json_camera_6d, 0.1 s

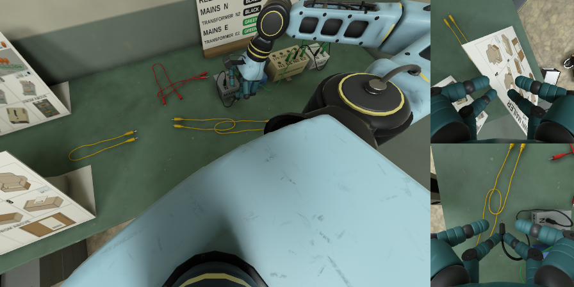R 76 -170 540, -24 46 85, -33 -87 38, 33, tips 19 -24 109, 19 24 109, -19 9 129, -19 -9 129. L -516 62 260, 1 38 92, -13 92 -38, 32, tips 19 24 109, 19 -24 109, -19 -17 131, -19 17 131. Base. Head -40 68. Camera 592, 0 -38 -93
{"right": {"position": [0.076, -0.170, 0.540], "rotation": [-0.914, 0.190, -0.357, -0.328, -0.866, 0.378], "gripper": 0.033, "thumb": [0.019, -0.024, 0.109], "index": [0.019, 0.024, 0.109], "middle": [-0.019, 0.009, 0.129], "ring": [-0.019, -0.009, 0.129]}, "left": {"position": [-0.516, 0.062, 0.260], "rotation": [0.991, 0.120, -0.055, -0.132, 0.916, -0.378], "gripper": 0.032, "thumb": [0.019, 0.024, 0.109], "index": [0.019, -0.024, 0.109], "middle": [-0.019, -0.017, 0.131], "ring": [-0.019, 0.017, 0.131]}, "base": [0.000, 0.000, 0.000], "head": [-0.700, 1.180]}

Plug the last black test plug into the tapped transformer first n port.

{"right": {"position": [0.124, -0.230, 0.568], "rotation": [-0.999, 0.035, -0.018, -0.040, -0.918, 0.395], "gripper": 0.033, "thumb": [0.019, -0.024, 0.109], "index": [0.019, 0.024, 0.109], "middle": [-0.019, -0.007, 0.121], "ring": [-0.019, 0.007, 0.121]}, "left": {"position": [-0.516, 0.062, 0.260], "rotation": [0.991, 0.120, -0.056, -0.132, 0.917, -0.378], "gripper": 0.032, "thumb": [0.019, 0.024, 0.109], "index": [0.019, -0.024, 0.109], "middle": [-0.019, -0.016, 0.131], "ring": [-0.019, 0.017, 0.131]}, "base": [0.000, 0.000, 0.000], "head": [-0.700, 1.180]}
